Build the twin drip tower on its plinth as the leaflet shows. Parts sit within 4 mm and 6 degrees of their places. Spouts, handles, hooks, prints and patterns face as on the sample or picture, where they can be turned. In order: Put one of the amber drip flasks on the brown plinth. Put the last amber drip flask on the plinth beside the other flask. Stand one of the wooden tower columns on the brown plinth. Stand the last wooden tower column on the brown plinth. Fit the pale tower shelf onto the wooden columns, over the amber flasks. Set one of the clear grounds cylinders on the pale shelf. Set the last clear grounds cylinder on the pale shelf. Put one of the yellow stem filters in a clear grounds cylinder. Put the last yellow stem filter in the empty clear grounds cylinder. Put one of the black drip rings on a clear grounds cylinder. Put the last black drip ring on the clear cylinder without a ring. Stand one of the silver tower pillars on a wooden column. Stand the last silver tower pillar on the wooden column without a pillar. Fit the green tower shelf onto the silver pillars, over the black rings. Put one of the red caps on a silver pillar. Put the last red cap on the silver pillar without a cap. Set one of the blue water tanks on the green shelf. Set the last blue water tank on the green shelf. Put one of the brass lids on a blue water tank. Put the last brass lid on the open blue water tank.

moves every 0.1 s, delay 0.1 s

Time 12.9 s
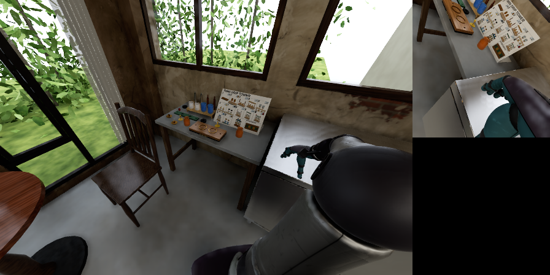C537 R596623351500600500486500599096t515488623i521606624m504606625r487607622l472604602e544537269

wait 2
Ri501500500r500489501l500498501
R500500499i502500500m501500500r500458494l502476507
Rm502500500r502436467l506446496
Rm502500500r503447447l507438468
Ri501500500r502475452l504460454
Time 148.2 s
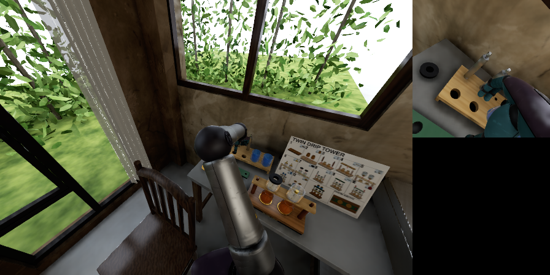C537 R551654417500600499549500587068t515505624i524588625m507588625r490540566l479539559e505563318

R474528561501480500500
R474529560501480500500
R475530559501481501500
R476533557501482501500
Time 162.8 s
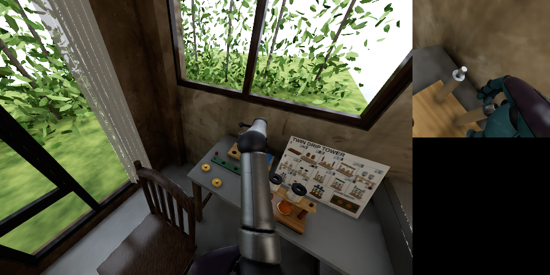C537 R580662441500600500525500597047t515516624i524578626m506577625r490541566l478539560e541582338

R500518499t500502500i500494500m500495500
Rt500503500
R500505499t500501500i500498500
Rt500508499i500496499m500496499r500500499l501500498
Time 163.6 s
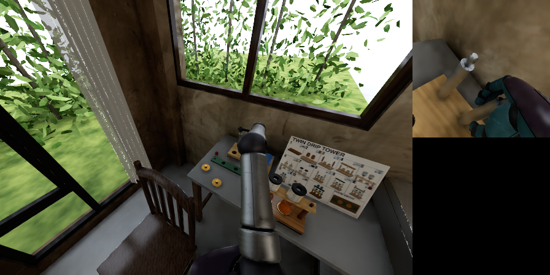C537 R580668441500600500525500597031t515524624i524570625m506570625r490540566l479539560e541584339

Rt500505500i500495500
Rm500495500
Rt500504500i500495500m500496500
Rt500504500i500495500m500496500
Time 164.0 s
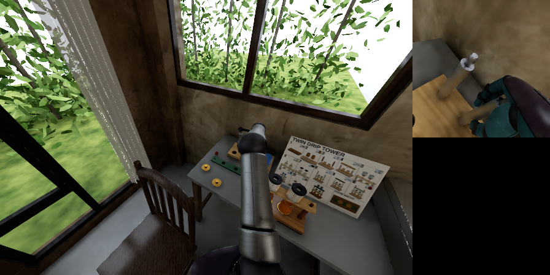C537 R580668441500600500525500597021t515529624i524564625m506565625r490540566l479539560e541584339

Rt500504500i500495500m500495500
Rt500499500i500499500m500495500
Rm500495500
Rt501507498i499496499m500499499l500500499
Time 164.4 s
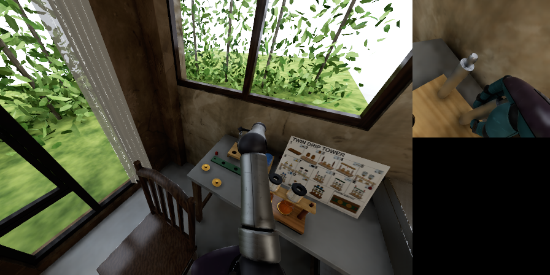C537 R580668441500600500525500597018t515528625i524562626m506560626r490540566l479539560e541584339

Rt501517496i499492498m500497498r500500497l500500497
Rt501516496i499493498l501500497
Rt501516495i499492497m500494497r500500497
R500493499t502516495i498491497m500493497r500500497l501501497
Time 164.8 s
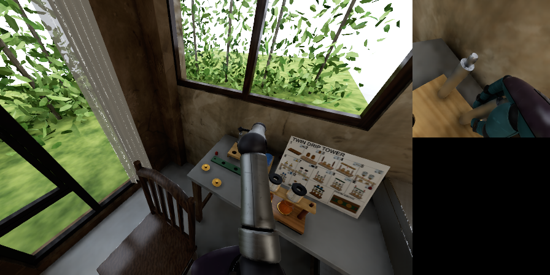C537 R580668441500600500525500597015t515531624i524561626m506561625r490540563l479539557e541584339

R500482499r500500497
R500466499t502517495
R500451497i498490497r500500497l500500498e494484492
R503445488t502518494m499492497l500500498e493475486
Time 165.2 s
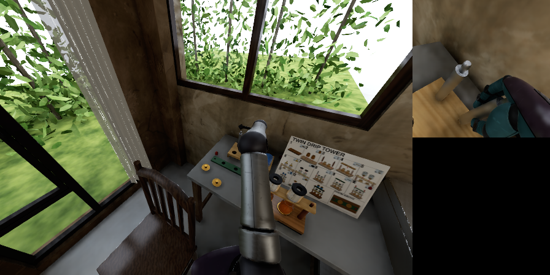C537 R580660441500600500525500597014t515532624i524561626m507561625r490540560l479540554e540581337

R507445474t502520493i498488496m499491496r500501497l500500498
R512452459t502522492m499490495l500501498
R517458447
R519464440r499501498
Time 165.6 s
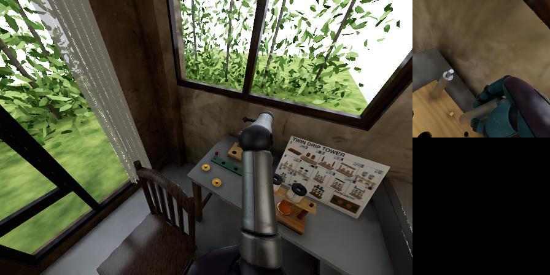C537 R583645432500600500525500597014t515532624i524561626m506560625r490541558l479541552e539571331

R520469436l500501499
R519472434
R520474433r500502499
R520475433
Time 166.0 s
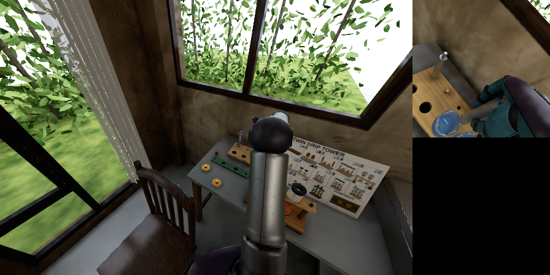C537 R590633409500600500525500597013t515532624i524561626m506560625r490542556l478542551e540552312

R521477432
R520478432
R521479432499500500500e498479455
R520480432
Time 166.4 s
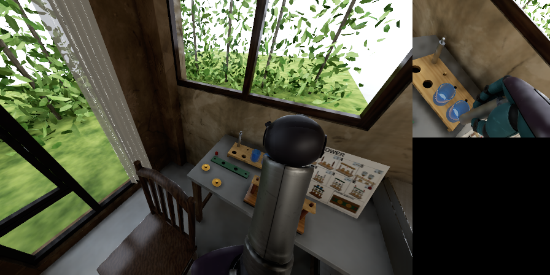C537 R596627390500600500525500597013t515532624i524561626m506560625r490543556l478542551e541545299

R521481432
R521482431
R521483430
R521485430
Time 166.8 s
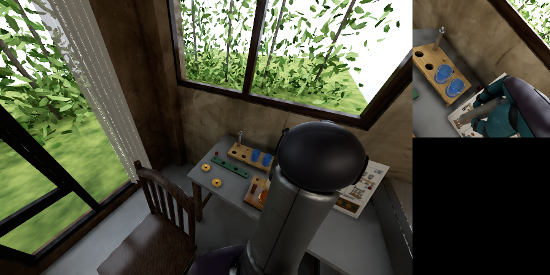C537 R604620364500600500525500597013t515532624i524561626m506560625r490543556l478542551e539538281

R521487430
R522491430
R521496430i497487495m500491496
R520505433
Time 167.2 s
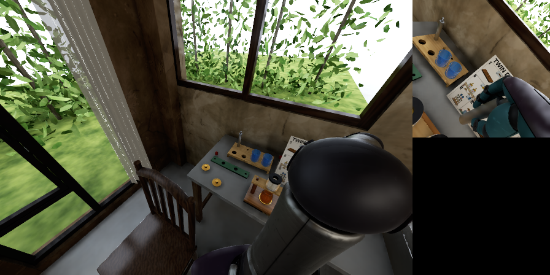C537 R611617341500600500525500597013t515532624i524560626m506560625r490543556l478542551e537536270

R518516439
R515524452
R510528469
R505523484
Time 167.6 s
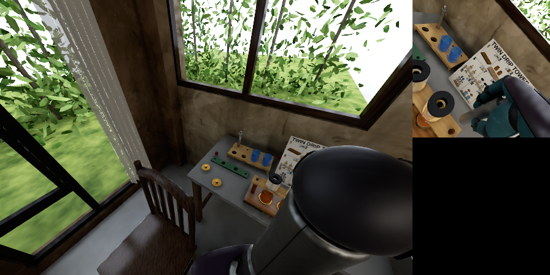C537 R616624324500600500525500597014t515532624i523560625m506560625r490543556l478542551e538536269

R502514493
hold
hold
hold
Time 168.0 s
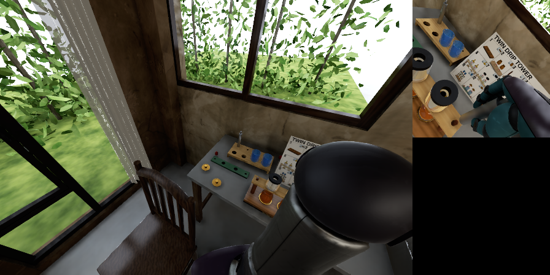C537 R617627322500600500525500597014t515532624i523560625m506560625r490543556l478542551e539537270

hold
hold
hold
R500500501
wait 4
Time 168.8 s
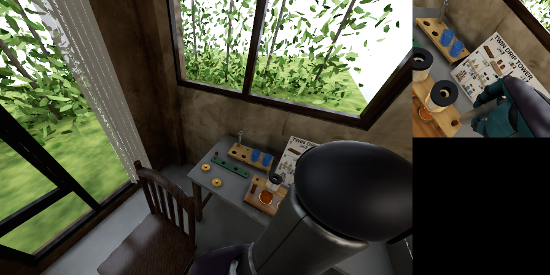C537 R617627323500600500525500597014t515532624i523560625m506560625r490543556l478542551e539537270

R498508498
R497516497
R497522497
R498522498
R499518498
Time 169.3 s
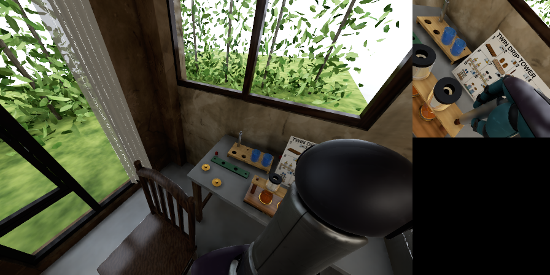C537 R616632322500600500525500597014t515532624i523560625m506560625r490543556l478542551e540537272

R499514499
R500512499
R499513499
R499515499
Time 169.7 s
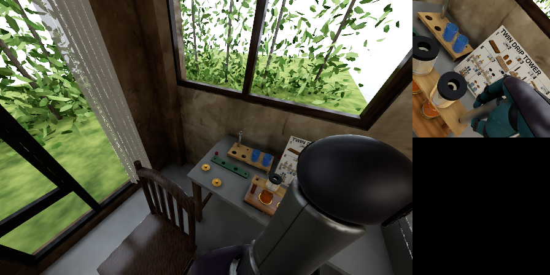C537 R616637322500600500525500597013t515532624i523560625m506560625r490543556l478542551e542537274

R499517499
R499519500
R499519500
R499516499
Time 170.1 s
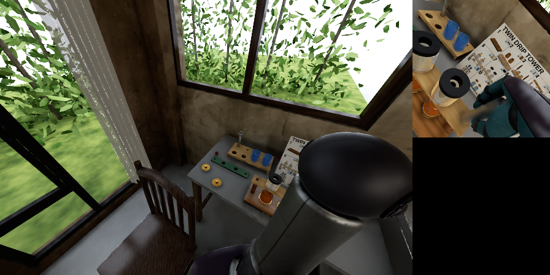C537 R616641322500600500525500597013t514532624i523560625m506560624r490543556l478542551e544538277

R499513499i499490497
R499508499
R499504499
R499502499
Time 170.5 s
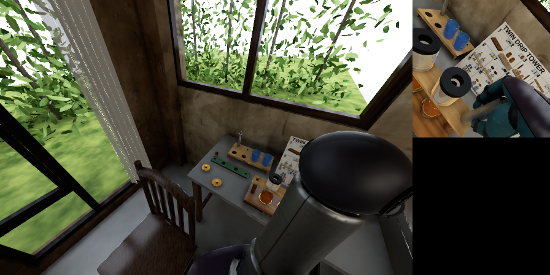C537 R617641322501600500525500597013t514532624i524559625m506560624r490543556l478542551e545538277

R499501499500499501500
R499501499
hold
hold
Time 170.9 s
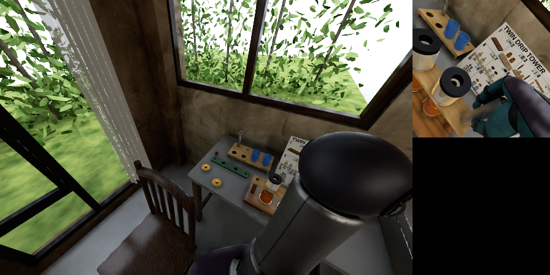C537 R616641322500600500524500597013t514532624i524559625m506560624r490543556l478542551e544538276

R499501499t502517494i498492497m500493497
R499500499t501506498i499497499m500498499
Rt500499500i500501500m500501500
R499498499t500497500i500503500m500503500
R500493500t500495500i500505500m500505500
R500485500t500491500i500511500m500510500r500498504l500498504
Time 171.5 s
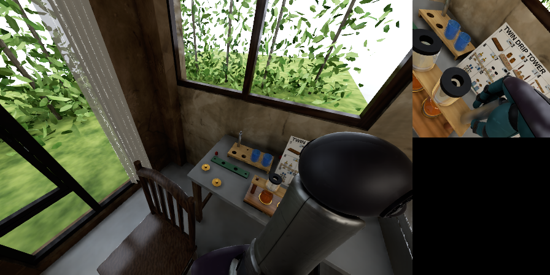C537 R616641322500600500524500597020t514529624i524562625m506564625r490543556l478542551e544538276

R500471500t501494500i500509500l500499503
R500457500i499505500m500504501r500498507l501498506
R499444499r500500504l500500503
R499438501r500500502l500500503
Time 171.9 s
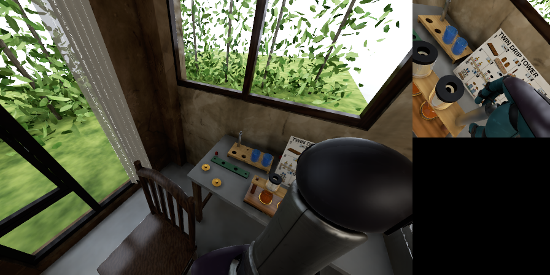C537 R616628322500600500524500597033t515523624i524571625m506571625r490541562l478540556e539536270

R496442509r500500502l500500502
R491452521r500500502
R485466537
R479478552r500500502l501500501
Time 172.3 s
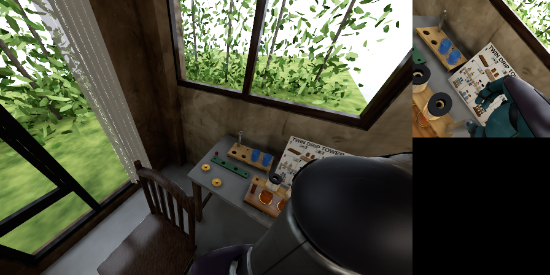C537 R614611328500600500524500597033t515522624i523570625m506570626r490541564l478540558e534536263

R475488561
R473495566m501500500
R472501566r500499501l500499501
R472504567
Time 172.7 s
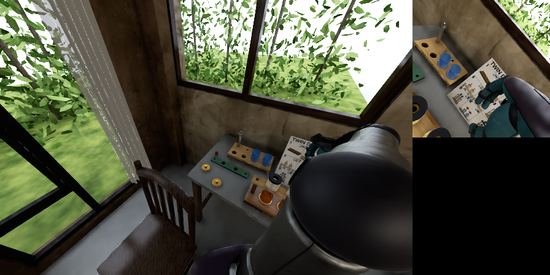C537 R606608346500600499524501597033t515522624i523570625m506570626r490541565l479540559e535536266

R472506566
R472507566
R472508566
R472508566
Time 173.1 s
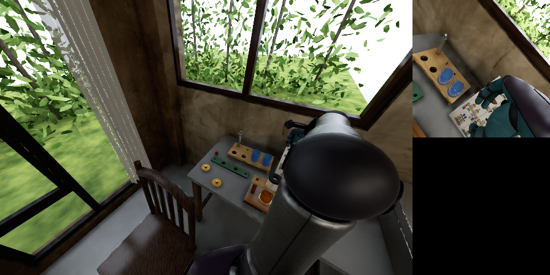C537 R596611371500600499524501597033t515523624i523570625m507570625r490540566l479539560e538538278

R472508565
R472508565e497514546
R472508565
R472508565
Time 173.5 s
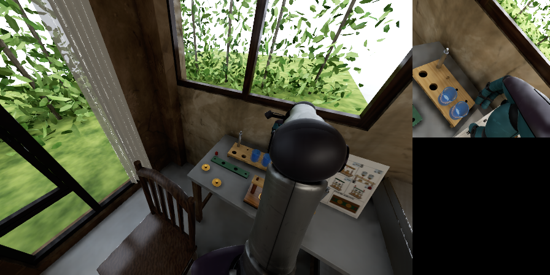C537 R588613390500600499524501597033t515523624i523570625m507570625r490540566l479539560e539540289

R473508565
R473508564
R473508564
R472509565
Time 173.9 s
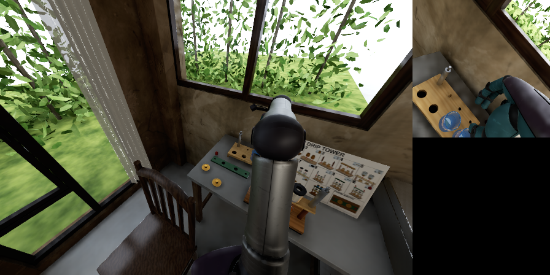C537 R578616415500600499524501597033t515523624i523570625m507570625r490540566l479539560e537550309

R473513564
R473518562
R476528557
R478538551
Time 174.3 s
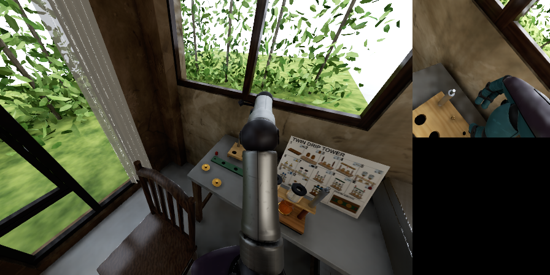C537 R571621434500600499524501597033t515523624i523570625m507570625r490540566l479539560e536560322

R482550542
R486558533
R490562523
R494562515
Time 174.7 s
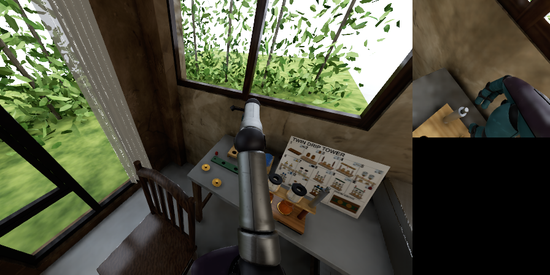C537 R564640449500600499524501597033t515523624i523570625m507570625r490540566l479539560e536579337

R497552507
R499540503
R499523500
hold
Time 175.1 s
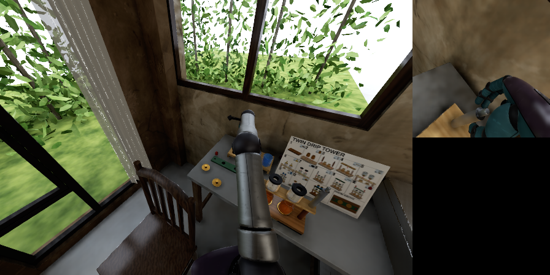C537 R564655451500600500524500597033t515523624i523570625m507570625r490540566l479539560e536585340

hold
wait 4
R501499498
hold
hold
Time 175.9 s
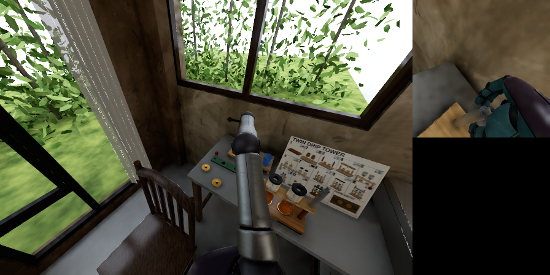C537 R563656451500600500524500597033t515523624i523570625m507570625r490540566l479539560e536585340

hold
R502507499
R503516500
R503525500
R502528500
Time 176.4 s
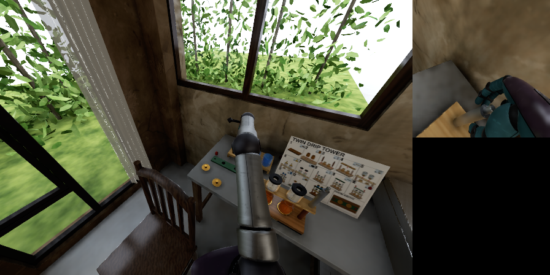C537 R564659451500600500524500597033t515523624i523570625m507570625r490540566l479539560e537587341

R501525499
R501519499
R501511499
hold
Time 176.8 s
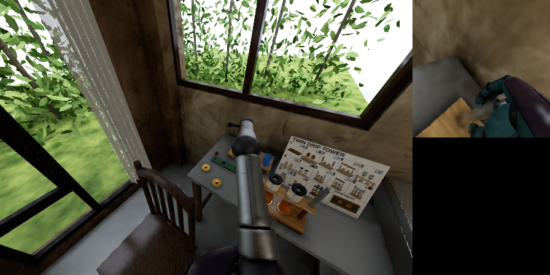C537 R564667451500600500524500597033t515523624i523570625m507570625r490540566l479539560e537590342

hold
hold
hold
Rt500504500i500495500m500494500
hold
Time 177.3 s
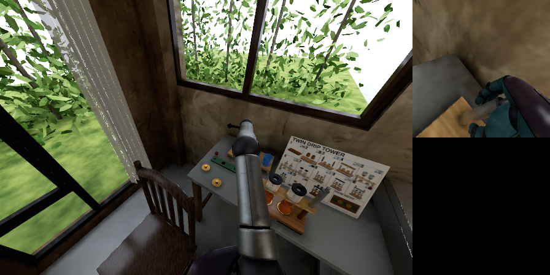C537 R565668451500600500524500597033t515523624i523570625m507570625r490540566l479539560e537590342

Rt500504500i500495500
Rt500504500i500495500m500494500
Ri500495500m500494500
Rt500504500i500495500m500494500
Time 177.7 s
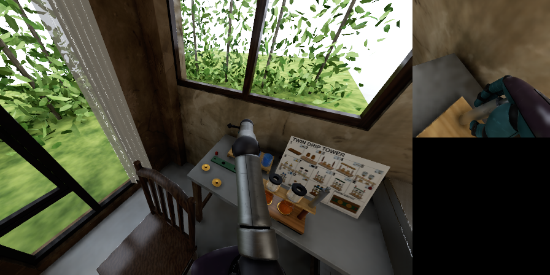C537 R565668451500600500524500597019t515528624i524563626m507562626r490540566l479539560e537590342

Rt500504500i500494500m500494500
Rt500503499i500498499m499497499
Rt501512497i499495498m499494497r500500498l500501498
Rt502520493i498492496m499491494r500500497l501500497
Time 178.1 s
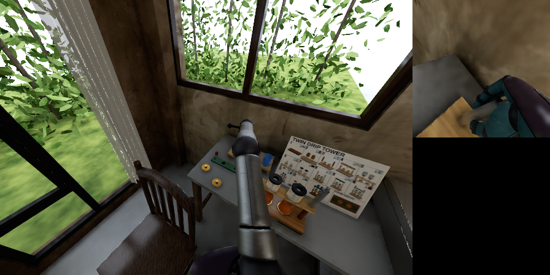C537 R565668451500600500524500597016t515529624i524560625m506559626r490540566l478539559e537590342

R500493499t502523492i498490496m499490494
R500481499t502523492i498489496m500489495r500500497l501501497
R500467499t501522493r500500497l501501497e496490496
R500456497
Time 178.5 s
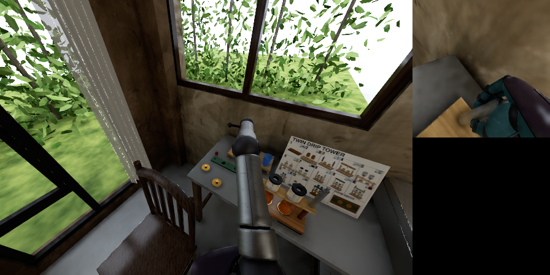C537 R565665451500600500524500597014t516531624i523560625m506558625r490540562l479540556e537590342

R500453487500503500500i498488496m499489495r500500497l500500498
R501457471500507500500
R501464454500512500500r500501497l500500498
R502469441500515500500
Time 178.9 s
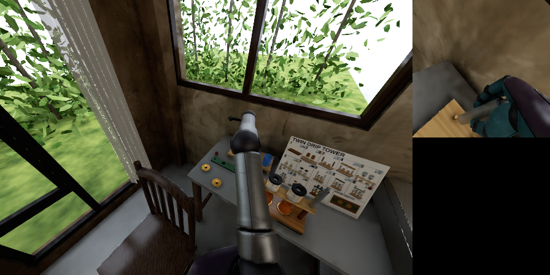C537 R565650444500600500530500595014t516531624i523560625m506559625r490540559l479540553e532576335

R502473434500517500500
R503475430500518500500r499501498l500501499
R503477428499519500500
R503478428499519501500
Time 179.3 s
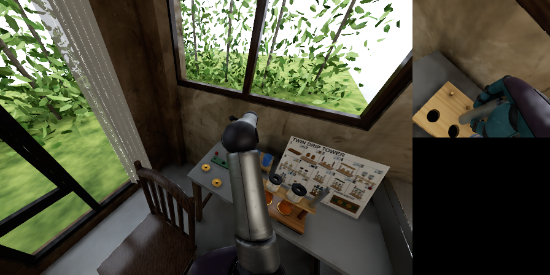C537 R565642422500600500549500587014t516531624i523560625m506559625r490541557l479541552e521559320

R502479428499519500500r500502499l500501499
R503480428499519500500e469475451
R503480427499519500500e471479450
R503481427499519500500
